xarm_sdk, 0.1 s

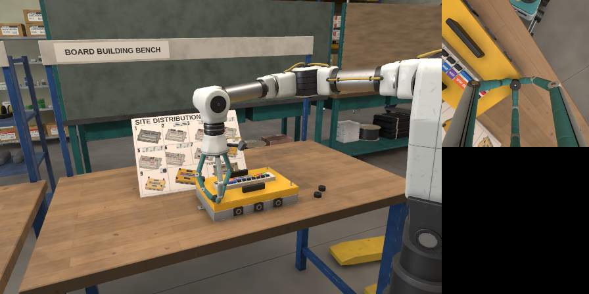R 530 118 74, 0 0 -100, 11 99 0, 19, tips 0 -16 199, 14 8 199, -15 8 199. Base. Camera -21 723 497, 63 -72 -30, -76 -65 -3
arm.set_servo_cartesian([529.8, 118.4, 74.1, 179.8, -0.3, 173.9])
arm.set_gripper_position(95)
arm.move_thumb(0.0, -15.6, 198.8)
arm.move_index(14.0, 8.1, 199.1)
arm.move_middle(-14.6, 8.1, 199.3)
base.move(0.0, 0.0, 0.0)

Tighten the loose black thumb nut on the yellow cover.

arm.set_servo_cartesian([530.1, 118.7, 74.0, 179.8, -0.1, 184.8])
arm.set_gripper_position(98)
arm.move_thumb(0.0, -16.7, 198.8)
arm.move_index(15.0, 8.1, 199.1)
arm.move_middle(-15.7, 8.6, 199.3)
base.move(0.1, -0.1, 0.0)
